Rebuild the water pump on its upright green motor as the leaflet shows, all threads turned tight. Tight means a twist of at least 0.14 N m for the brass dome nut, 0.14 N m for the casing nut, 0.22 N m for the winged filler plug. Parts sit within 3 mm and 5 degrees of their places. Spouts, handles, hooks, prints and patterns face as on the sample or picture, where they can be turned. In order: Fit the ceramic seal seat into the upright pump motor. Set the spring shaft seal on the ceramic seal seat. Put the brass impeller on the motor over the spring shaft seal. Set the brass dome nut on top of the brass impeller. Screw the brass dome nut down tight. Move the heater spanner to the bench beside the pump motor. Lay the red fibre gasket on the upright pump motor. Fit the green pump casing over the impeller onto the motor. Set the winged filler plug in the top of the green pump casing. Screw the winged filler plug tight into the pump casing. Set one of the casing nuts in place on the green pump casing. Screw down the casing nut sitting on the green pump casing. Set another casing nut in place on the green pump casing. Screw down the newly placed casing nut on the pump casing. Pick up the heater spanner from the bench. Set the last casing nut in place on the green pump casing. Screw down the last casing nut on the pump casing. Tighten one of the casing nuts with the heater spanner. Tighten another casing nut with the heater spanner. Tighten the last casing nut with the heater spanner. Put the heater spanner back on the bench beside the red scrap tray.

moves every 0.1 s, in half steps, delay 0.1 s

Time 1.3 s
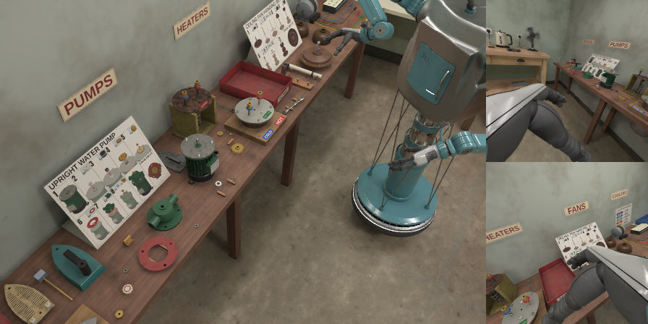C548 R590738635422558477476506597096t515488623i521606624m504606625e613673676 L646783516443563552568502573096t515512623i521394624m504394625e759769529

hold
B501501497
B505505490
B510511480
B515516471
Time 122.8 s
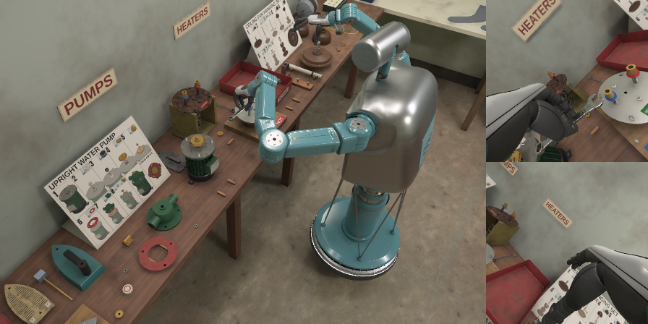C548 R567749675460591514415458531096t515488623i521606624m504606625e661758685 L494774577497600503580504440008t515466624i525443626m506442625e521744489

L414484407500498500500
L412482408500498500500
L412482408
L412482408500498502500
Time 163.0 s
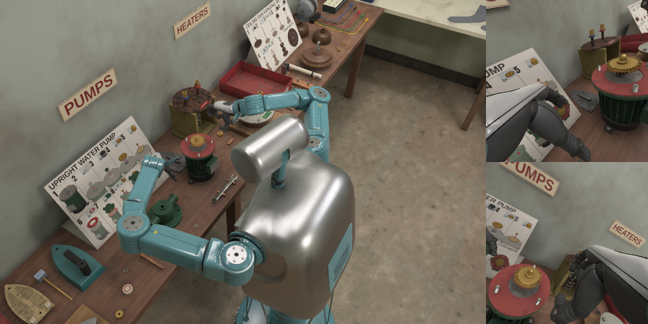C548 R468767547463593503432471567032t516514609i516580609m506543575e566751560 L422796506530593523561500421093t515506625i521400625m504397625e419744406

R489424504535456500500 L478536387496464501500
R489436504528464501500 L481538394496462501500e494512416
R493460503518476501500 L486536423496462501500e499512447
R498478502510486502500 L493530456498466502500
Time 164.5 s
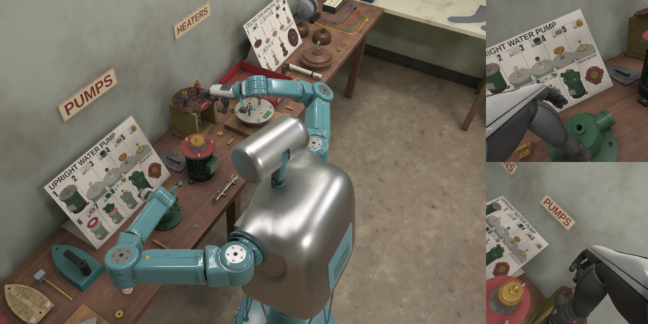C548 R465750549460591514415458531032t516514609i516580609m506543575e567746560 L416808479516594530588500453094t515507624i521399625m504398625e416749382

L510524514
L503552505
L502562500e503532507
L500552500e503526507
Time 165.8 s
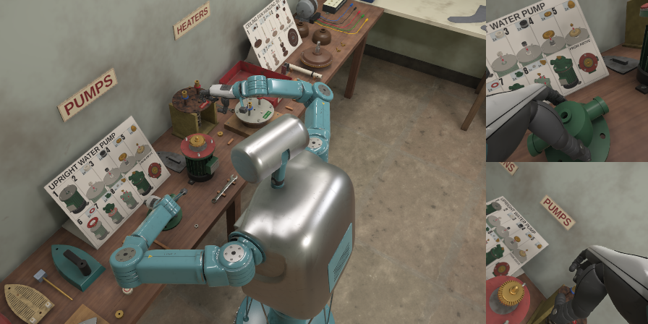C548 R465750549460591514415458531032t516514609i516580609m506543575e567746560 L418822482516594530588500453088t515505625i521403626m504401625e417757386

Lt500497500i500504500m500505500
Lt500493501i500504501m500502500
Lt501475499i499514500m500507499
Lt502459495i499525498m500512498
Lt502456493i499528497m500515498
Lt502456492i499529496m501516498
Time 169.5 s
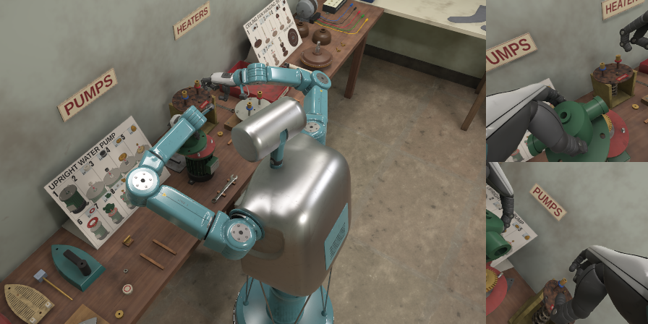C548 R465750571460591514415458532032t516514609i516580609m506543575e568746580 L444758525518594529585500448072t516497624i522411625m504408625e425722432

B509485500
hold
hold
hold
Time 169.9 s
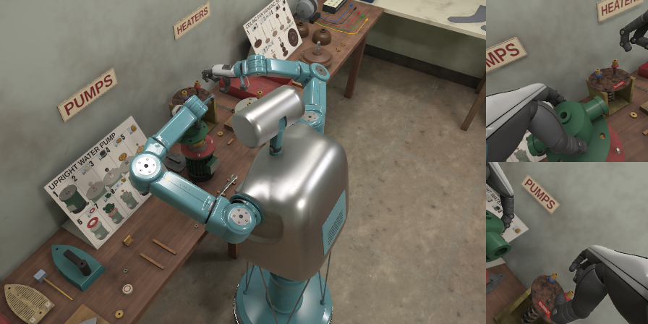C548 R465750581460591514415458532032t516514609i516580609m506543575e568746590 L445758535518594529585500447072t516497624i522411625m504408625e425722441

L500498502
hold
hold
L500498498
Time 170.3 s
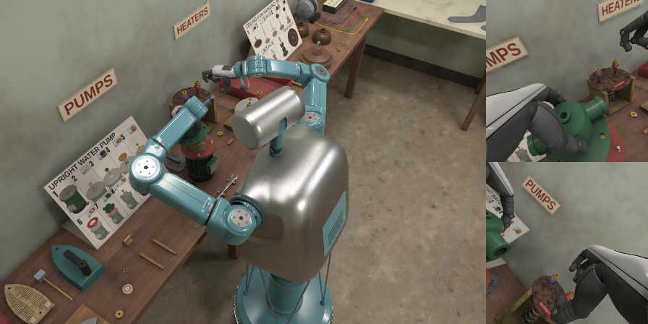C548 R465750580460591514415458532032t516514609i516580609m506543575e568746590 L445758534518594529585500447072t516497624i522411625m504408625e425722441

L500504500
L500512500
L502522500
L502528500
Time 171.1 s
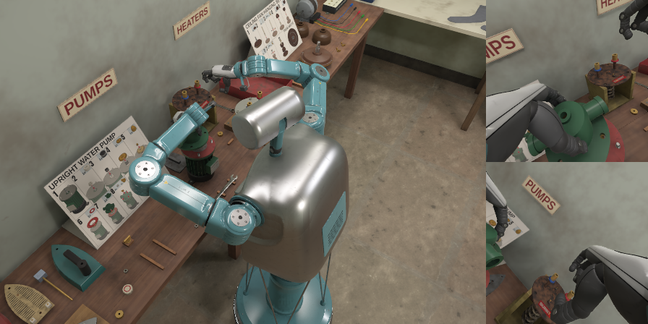C548 R465750580460591514415458531032t516514609i516580609m506543575e568746590 L445765535518594529585500447072t516497624i522411625m504408625e424726442

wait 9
L500496498
hold
L500496498
hold
hold
L513500508498500502500
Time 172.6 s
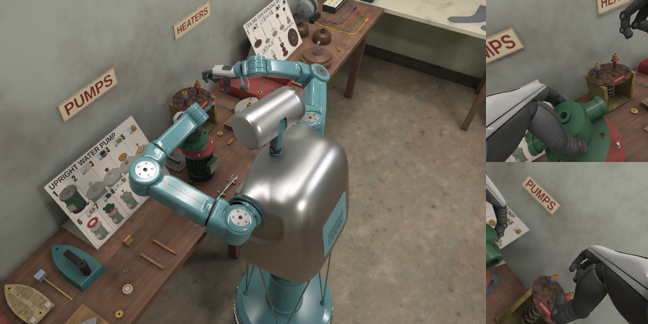C548 R465750580460591514415458531032t516514609i516580609m506543575e568746590 L445765534518594529585500447072t516497624i522411625m504408625e424726442

L523504518497500504500
L528508525497500504500
L525512522497500504500
L514518512498500502500
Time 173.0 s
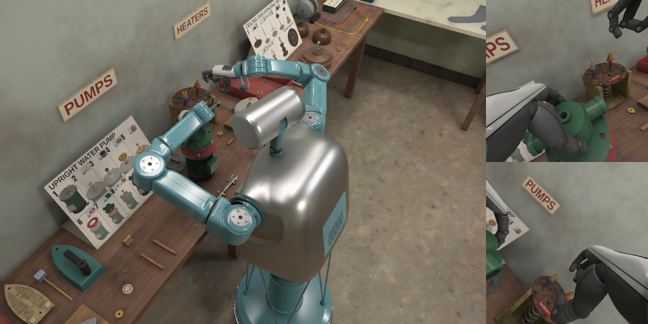C548 R465750580460591515415458532032t516514609i516580609m506543575e568746590 L449767538516595528585501447072t516497624i522411625m504408625e426726447

L504520503e503502507
L500522500
L500522498
L500524498
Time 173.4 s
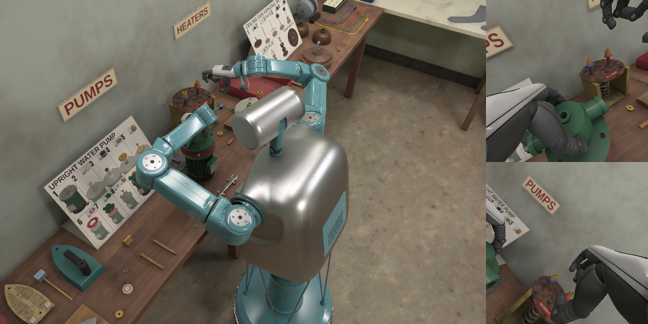C548 R465750580460591515415458531032t516514609i516580609m506543575e568746590 L450773539516595527585501448072t516497624i522411625m504408625e427727449

L498520500
L500512500
hold
hold
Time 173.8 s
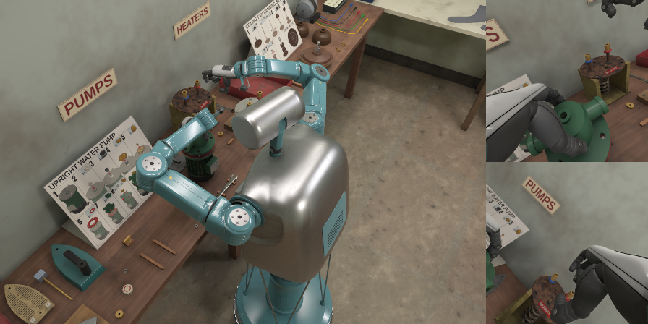C548 R465750580460591514415458531032t516514609i516580609m506543575e568746590 L450777540516595527585501447072t516497624i522411625m504408625e427730450

Lt501462495i498526498
L500496498
L500500498
L500506498t502461494
L500508500
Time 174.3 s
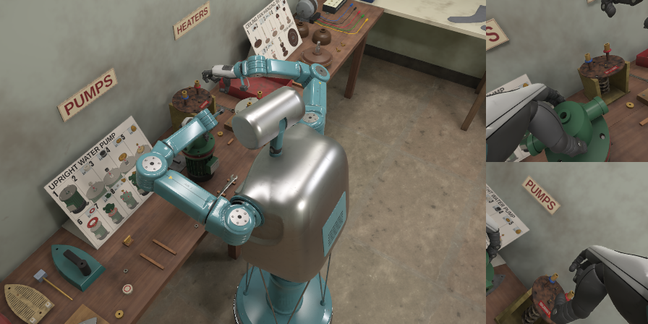C548 R465750580460591515415458531032t516514609i516580609m506543575e568746590 L450777539516595527585501447072t515497624i521410625m504408625e427730450

L500508500t503460494i499527497
L500508500
L500508498
L500506500
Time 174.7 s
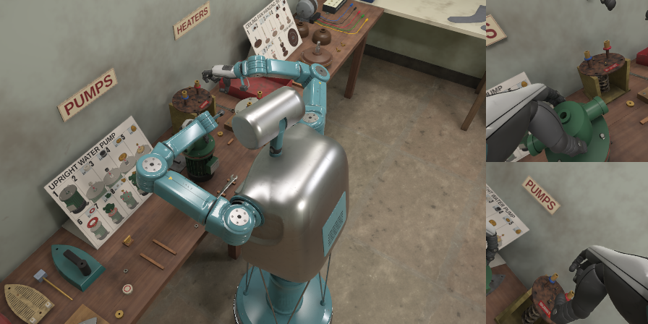C548 R465750580460591514415458531032t516514609i516580609m506543575e568746590 L450780539516595527585501448072t515496624i521410625m504408625e427731450

L500502500
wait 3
L498502500t502470498i499520499m501512499
Lt500490500i500507500m500504500
L498502502t500501500i500499500m500499500
Li500499500m500498500
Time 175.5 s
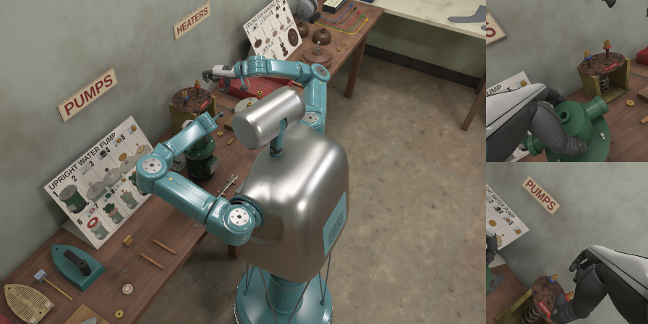C548 R465750580460591515415458531032t516514609i516580609m506543575e568746590 L450781539516595527585501447074t516498624i521410625m504408626e426732450

Lt500501500i500498500m500498500
Lt500501500i500497500m500497500
Lt500505500i500494500m500494500
Lt499510500i500491500m500491500
Lt499508500m500494500
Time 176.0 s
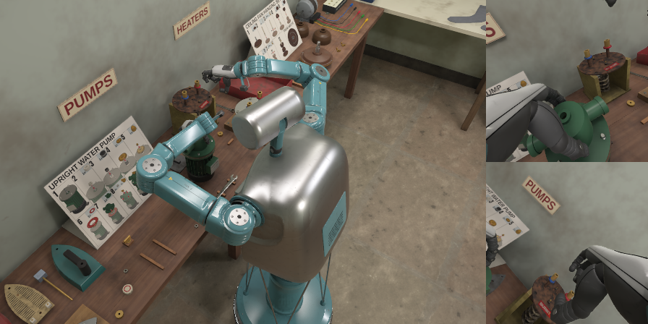C548 R465750580460591515415458531032t516514609i516580609m506543575e568746590 L450781540516595527585501448082t516502624i521406625m504404626e427732450

Lt500503500m500498500
hold
hold
L500500498t501498501
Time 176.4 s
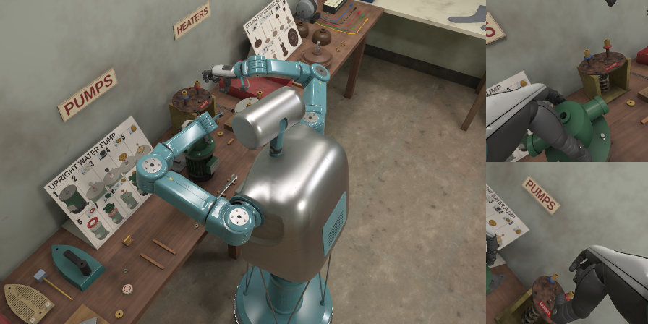C548 R465750580460591515415458531032t516514609i516580609m506543575e568746590 L450781540516595527585501447095t515509624i521399625m504399626e426732450

L502500498t500499500
L502498498
L500486500t499500500
L498470498
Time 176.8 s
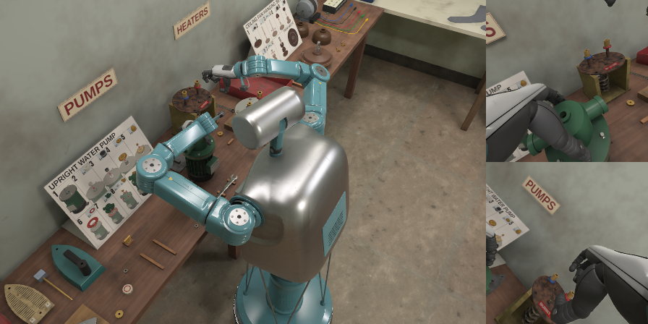C548 R465750580460591515415458531032t516514609i516580609m506543575e568746590 L450781539516595527585501447093t516507624i521399625m504399626e426732450

L495454493e502472490
L494448489e499466482
L492454485
L492468485
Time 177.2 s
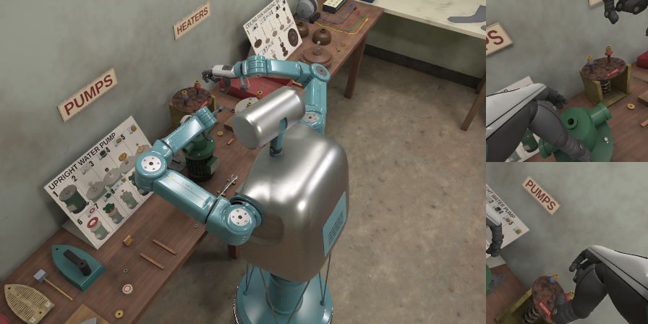C548 R465750580460591515415457531032t516514609i516580609m506543575e568746590 L449772538516595527585501448094t515507624i521399625m504399626e427727448

L493484491
hold
hold
hold
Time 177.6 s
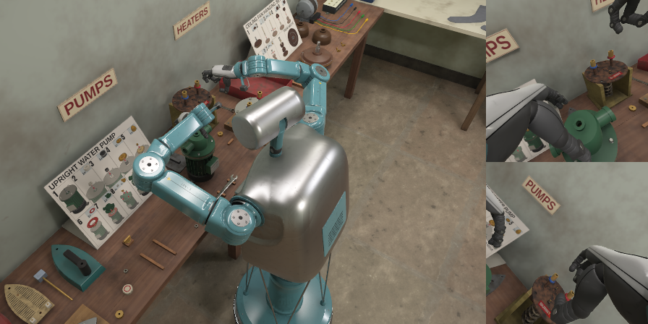C548 R465750580460591515415458531032t516514609i516580609m506543575e568746590 L448768536516595527585501447094t515507624i521399625m504399626e426725445

hold
L483500483498500500500t500495500i500506500m501505500
L460498461498500502500t500489500i500511500m501510500
L433498436495500503500t500489500i500511500m500511500
L418500422493500503500t500490500i500511500m500511500e472500410
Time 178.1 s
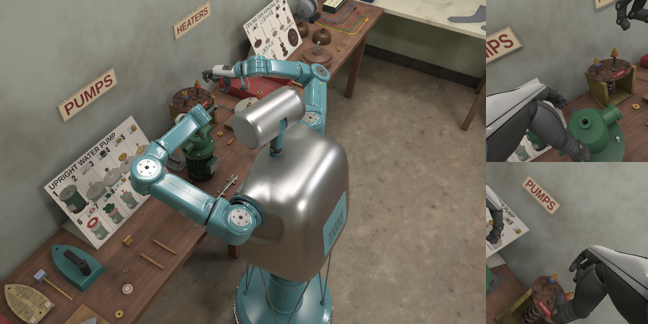C548 R465750580460591514415457531032t516514609i516580609m506543575e568746590 L444768532515595526585501447083t515502625i521405626m504403626e424725441

L409500412493500503500t500490500i500511500m500512500
L405498409493500505500t500489500i500511500m500512500
L406500408491500505500t500490500i500511500m500512500
L405500409491500503500t500491500i500512500m500513500e497510406
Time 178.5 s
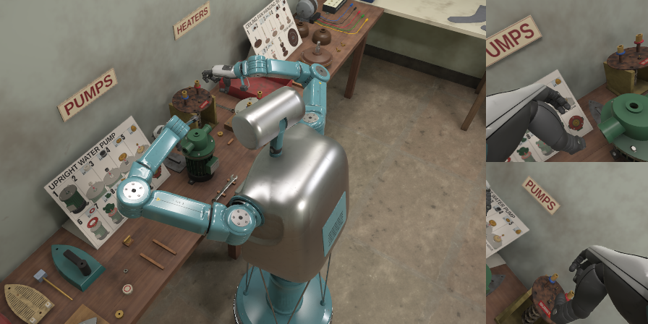C548 R465750580460591514415457531032t516514609i516580609m506543575e568746590 L425768514513597522585501447056t515490625i521419626m504418626e418727420

L405500409493500503500t500491500i500513500m500513500e503514407
L405500409493500505500t500490500i500511500m500512500e508514414
L406500408493500505500t500490500i500506500m500506500e513512421
L405500409493500505500t500497499i500504499m500503499
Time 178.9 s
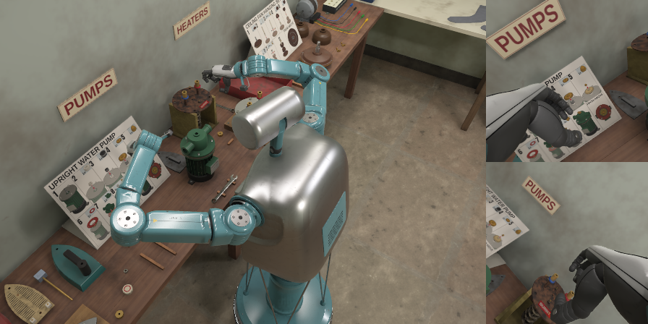C548 R465750580460590514415457531032t516514609i516580609m506543575e568746590 L405768494510598517585500447031t515479625i521433626m504433626e418730400

L405500409491500505500t501485496i499512497m500507498
L405500409491500505500t500496500i500501500m500501500
L405498409493500505500t501492498i500504499m500502499
L405500409493500505500t501485495i500508497m500504498
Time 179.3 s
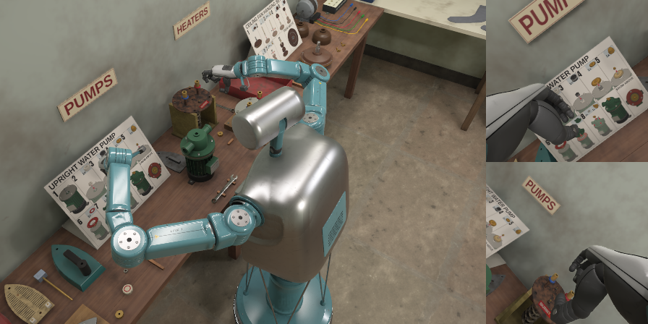C548 R465750580460591514415458531032t516514609i516580609m506543575e568746590 L384768475507599512585500447011t516467623i521442624m504440625e421734387

L405500409493500505500t500502501i500497501m500498501e510504475
L405500409493500505500t499506502m500497501e504498488
L405498409491500505500e503498496
L405500409491500505500
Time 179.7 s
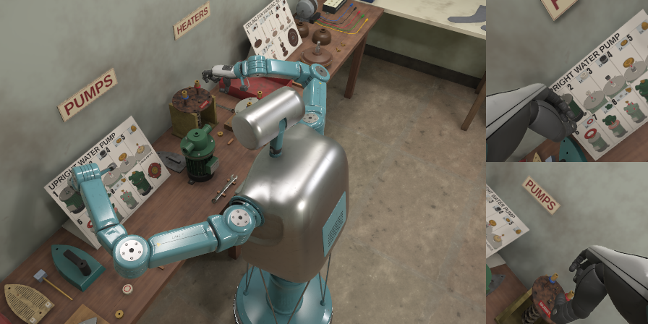C548 R465750580460591515415457531032t516514609i516580609m506543575e568746590 L363768455504600507585500447011t516465623i521440625m504438625e424735381

L407500412493500505500
L412502417493500505500
L428502431493500505500
L449500451
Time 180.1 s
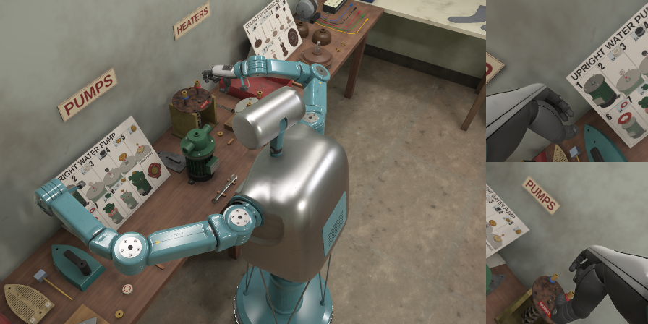C548 R465750580460591515415458531032t516514609i516580609m506543575e568746590 L343768436502600502585500447018t515469624i521437626m504437625e422736385

L474498473
hold
L498500500
hold
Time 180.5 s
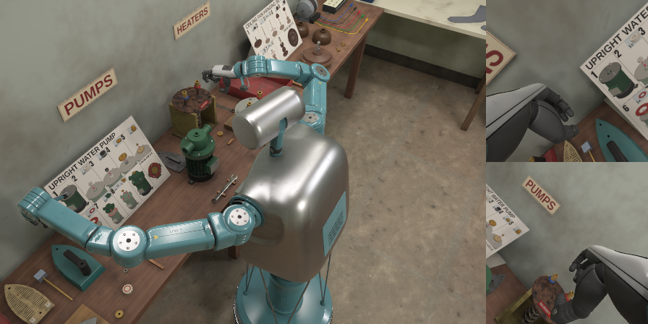C548 R465750580460591515415458531032t516514609i516580609m506543575e568746590 L336768429500600500585500447018t515470624i521437626m504437625e420735389

hold
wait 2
B498498500
B492490500
B483479500
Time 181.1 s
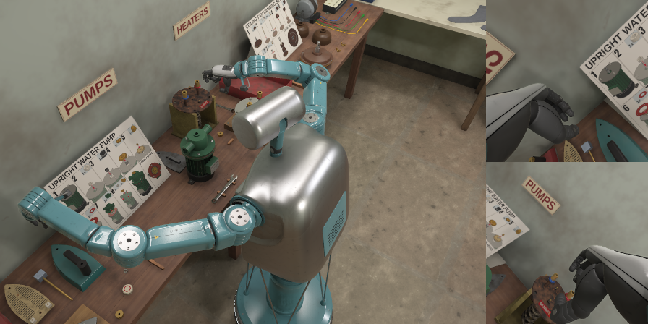C548 R466750580460591515415458531032t516514609i516580609m506543575e569746590 L337768430500600500585500447018t515470624i521437626m504437625e421735389

B475469500
B468461500
B464456500
B463454500
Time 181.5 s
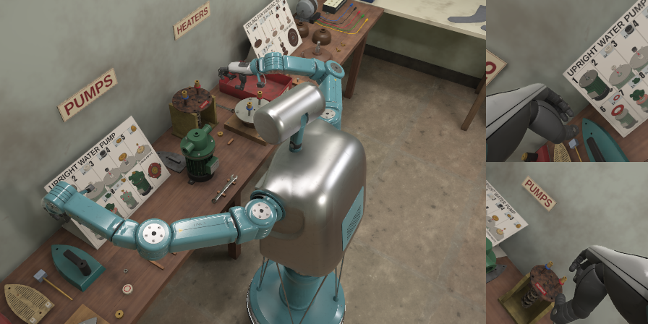C548 R484750586460591515415458531032t516514609i516580609m506543575e584746595 L355768436500600500585500447018t515470624i521437626m504437625e436735395

B464455499
B466458499
B471464500
B477472500
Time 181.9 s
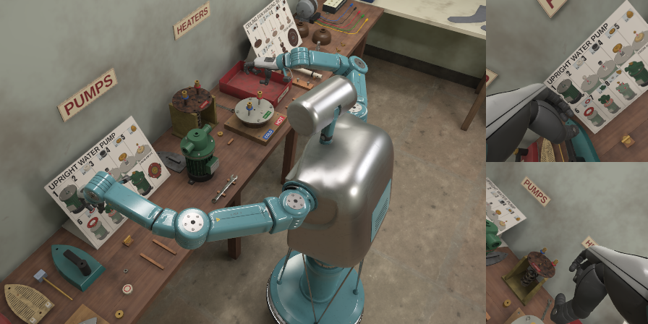C548 R509750595460590515415457532032t516514609i516580609m506543575e609746603 L379767445500600500585500447018t515470624i521437626m504437625e460735403

B485482500
B494493500
hold
hold
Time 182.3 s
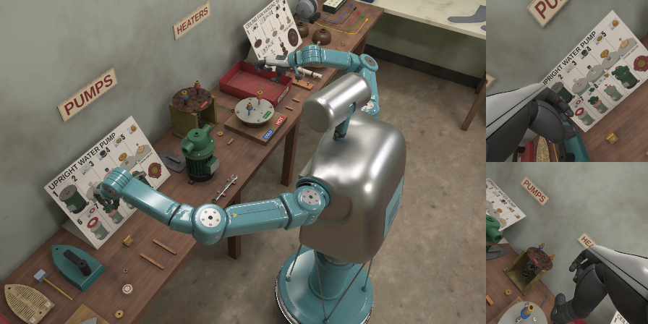C548 R517750597460590514415457532032t516514609i516580609m506543575e620746607 L388767447500600500585500447018t515470624i521437626m504437625e471735407

hold
hold
hold
hold
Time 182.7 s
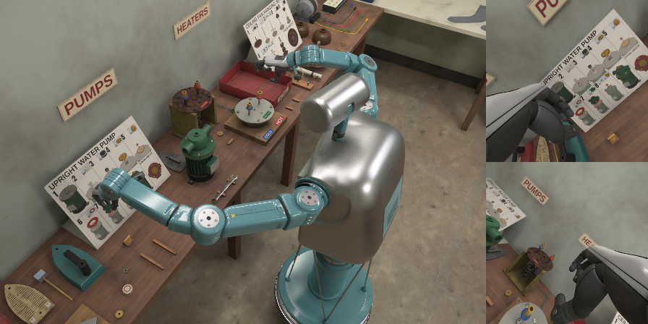C548 R516750597460591515415458532032t516514609i516580609m506543575e619746607 L387768447500600500585500447018t515470624i521437626m504437625e471735406

hold
hold
L500524500
L500554502
L498590502
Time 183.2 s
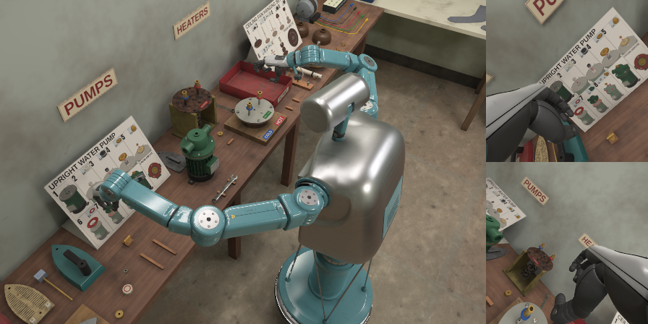C548 R516750597460591515415457532032t516514609i516580609m506543575e619746607 L387771447500600500585500447018t515470624i521437626m504437625e471736406

L497614504
L499628504
L499628504e500546500
L499614504e499538506
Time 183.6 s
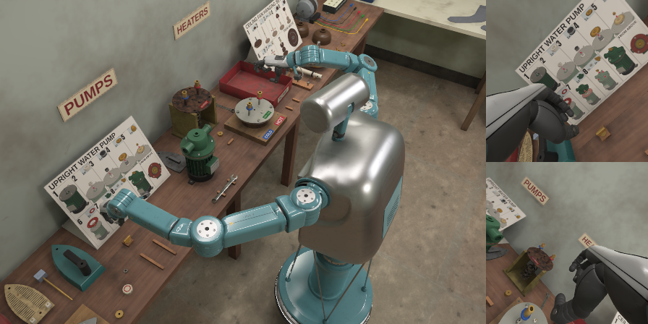C548 R516750597460591515415458532032t516514609i516580609m506543575e619746607 L387796448500600500585500447018t515470624i521437626m504437625e471746404

L499592504
L500560502
L500530500
L500510500
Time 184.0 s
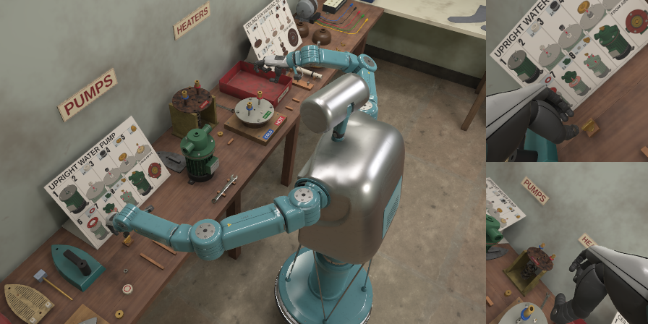C548 R516750597460591515415458532032t516514609i516580609m506543575e619746607 L387813448500600500585500447018t515470624i521437626m504437625e471753405

hold
hold
hold
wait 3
L503514505
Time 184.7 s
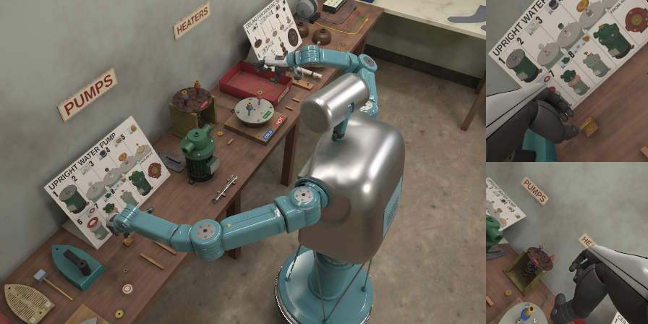C548 R516750597460591515415458532032t516514609i516580609m506543575e619746607 L387813449500600500585500447018t515470624i521437626m504437625e471754406

L506530511
L506542515498498500500
L506544513
L505538507
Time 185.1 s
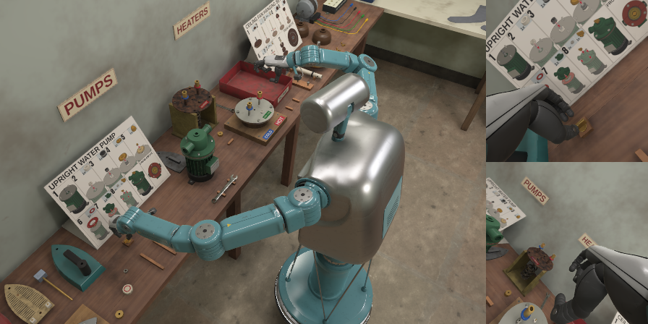C548 R516750597460591515415458532032t516514609i516580609m506543575e619746607 L388820451500600499585499447018t515470624i521437626m504437625e471756407

L500526502
L500514500
hold
L500500500
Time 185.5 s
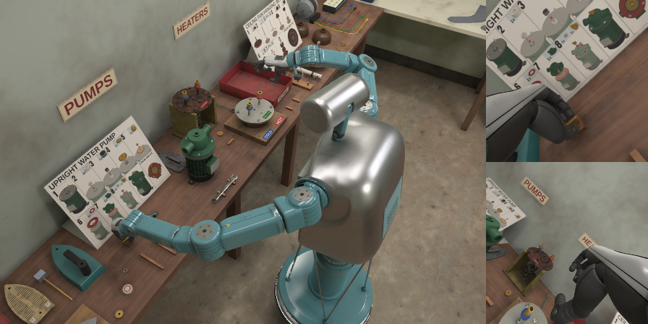C548 R516750597460591515415458532032t516514609i516580609m506543575e619746607 L388825451500600499585499448018t515470624i521437626m504437625e471759408

Lt500498500i500504500m500502500
Lt500496500i500506500m500505500
Lt500496500
Lt500496500i500507499m500505500
Lt500496500i500506500m500505500
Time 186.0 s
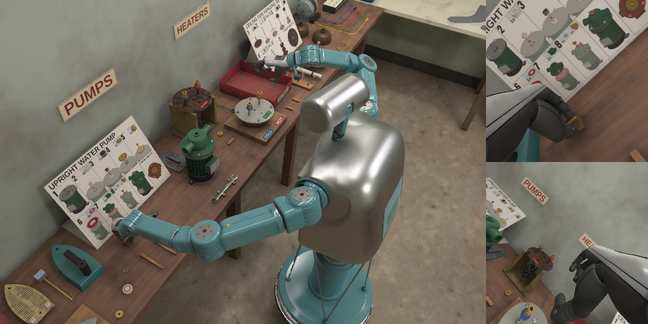C548 R516750597460591515415458532032t516514609i516580609m506543575e619746607 L388825451500600499585499448010t515467624i521442626m504440625e471759408

Lt500496500i500506500m500505500
Lt500496500i500501500m500505500
Lt500499500i500501499m500501500
Lt501492497i500507497m500502498
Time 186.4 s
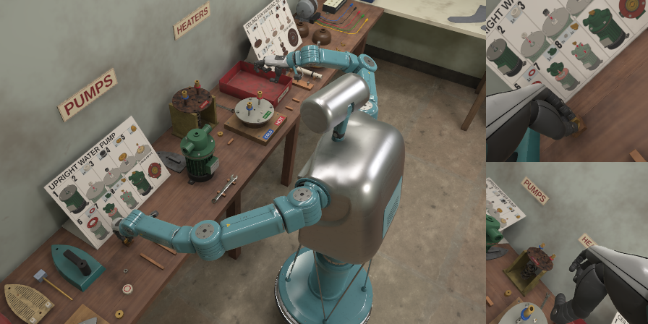C548 R516750597460591515415458532032t516514609i516580609m506543575e619746607 L388825451500600499585500448004t515465625i521447626m504445626e471759408

Lt502485494i499512495m500504497
Lt502480492i499515494m500506497
hold
hold
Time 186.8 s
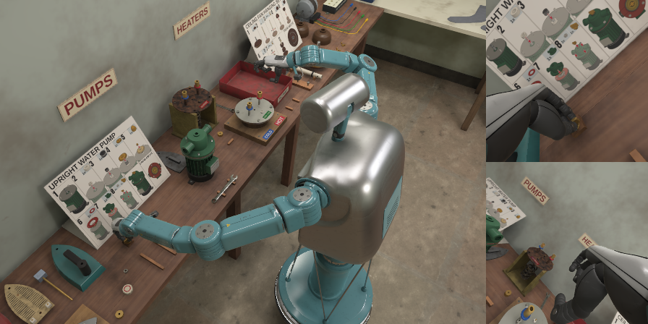C548 R516750597460591515415458532032t516514609i516580609m506543575e619746607 L388825451500600499585499448001t515463624i522448625m504446625e471759408

hold
Li496512495m501506497
L500500502
hold
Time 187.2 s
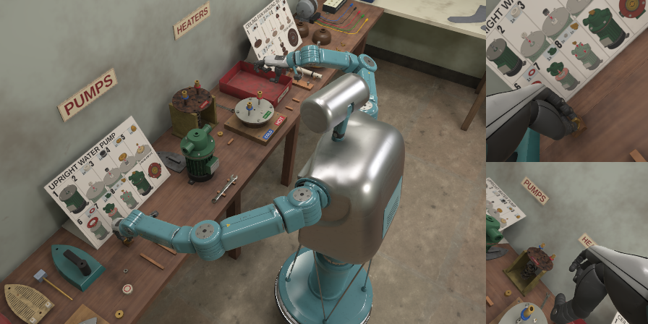C548 R516750597460591515415458532032t516514609i516580609m506543575e619746607 L388825451500600499585500448001t515463624i523449625m504445625e471759408

hold
hold
L500492500
L500482500
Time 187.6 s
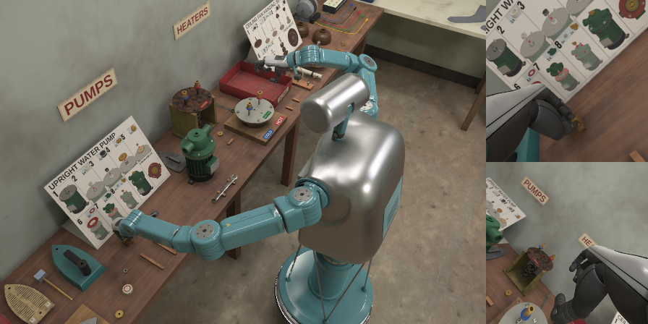C548 R516750597460591515415458532032t516514609i516580609m506543575e619746607 L388825452500600499585499448001t514463624i520448626m504445625e471759409

L500468500
L500456500
L503430505
L510406516500502500500e503454482
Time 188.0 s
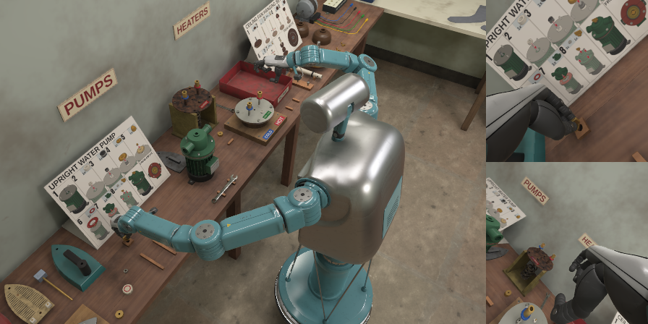C548 R516750597460591515415458532032t516514609i516580609m506543575e619746607 L388819452500600499585499448001t514463624i520448626m504445625e471756407

L527404543500504500500
L548418569500504500500
L559434587
L562442593500502500500
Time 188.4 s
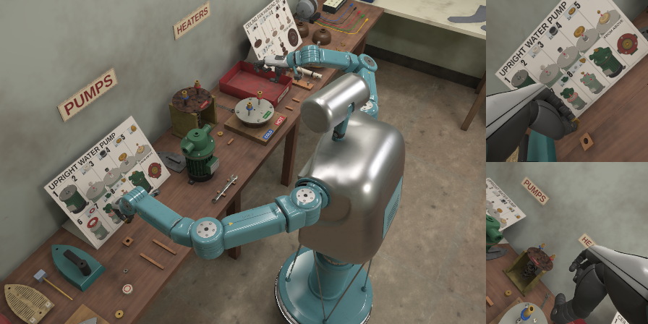C548 R516750597460591515415458532032t516514609i516580609m506543575e619746607 L394800460500600499584500446001t514463624i520448626m504445625e471747404

L563448597e492472523
L563450597500502498500e491470533
L565450598500504498500e490476539
L565450598e488476549
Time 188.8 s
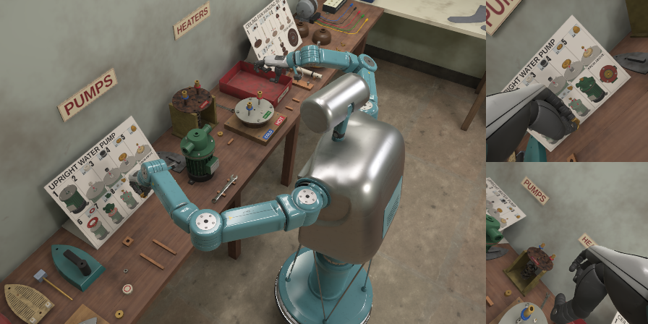C548 R516750597460591515415458532032t516514609i516580609m506543575e619746607 L407788480500600499583500445001t514463624i520448626m504445625e470742408

L563450597500502500500e489474557
L563448597500502500500e492470562
L565450596500504500500e496466564
L565450596
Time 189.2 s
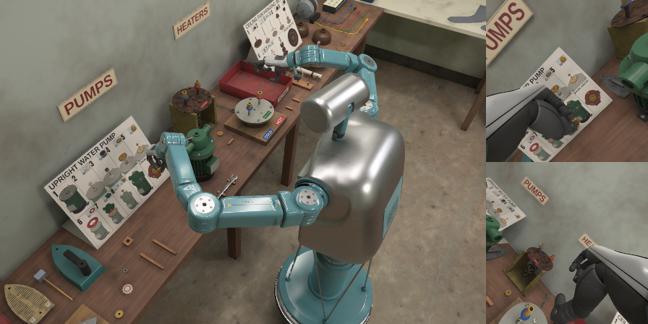C548 R516750597460591515415458532032t516514609i516580609m506543575e619746607 L421777501500600499582500443001t514463624i520448626m504445625e468736419

L563450597502504498500
L563450597
L565454598500502500500t504482493
L563462596e522466589
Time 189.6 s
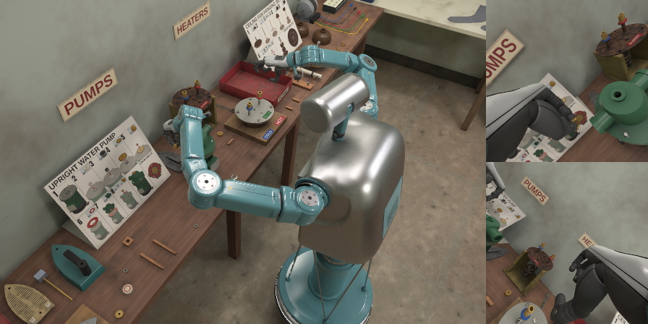C548 R516750597460591515415458532032t516514609i516580609m506543575e619746607 L435766522500600500581500441001t514463624i520448626m504445625e468730436

L552486579500504500500
L538508555
L518520527
L505516509
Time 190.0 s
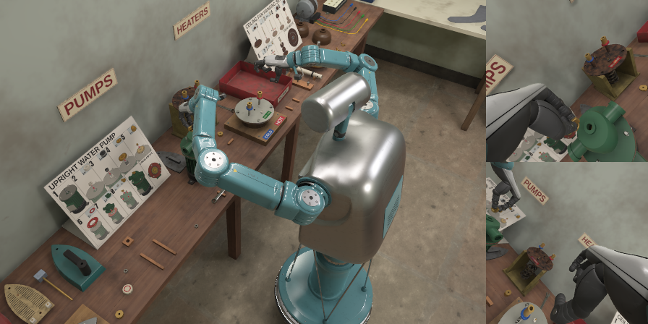C548 R516750597460591515415458532032t516514609i516580609m506543575e619745607 L447763538500600499580499440001t515463624i520448626m505446625e472726451

hold
hold
L500500500
hold
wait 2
